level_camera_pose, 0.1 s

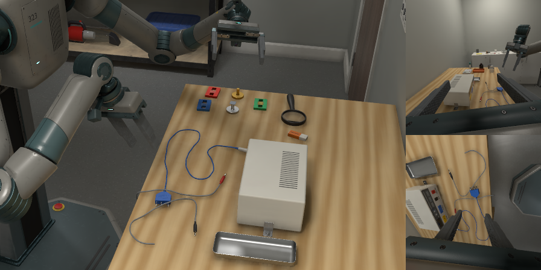R -141 836 1182, 37 91 19, -85 25 46, 62. L 115 749 1499, -3 13 -99, -100 -8 2, 128. Camera 1824, 1 57 82, 100 -2 0
R465709546537591519415525546062 L529687625497513401400492502128

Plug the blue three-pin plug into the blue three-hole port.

R467716550526596506409522534062
